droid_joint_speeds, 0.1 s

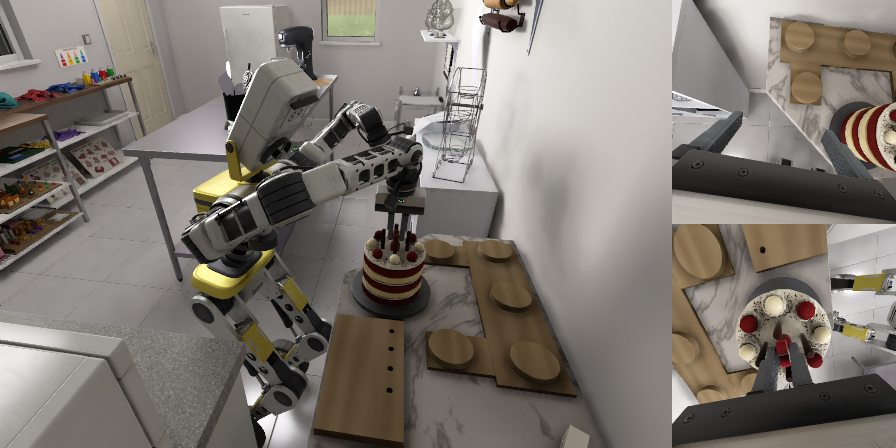R joints 126 9 -105 77 127 -91 -41, 435 1 183, 0 0 -100, -97 -25 0, 17. L joints 151 67 -115 130 -80 88 64, 374 261 198, 50 4 -87, 9 -100 0, 110. Torso joints 310. Base. Camera 602 -732 676, -35 77 -53, 91 41 0

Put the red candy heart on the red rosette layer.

[0.15, -0.08, 0.05, -0.30, 0.13, -0.25, -0.13, 0.85, -0.01, 0.00, -0.01, 0.01, -0.01, -0.01, 0.00, 0.00, 0.004, 0.000, 0.000, 0.00]
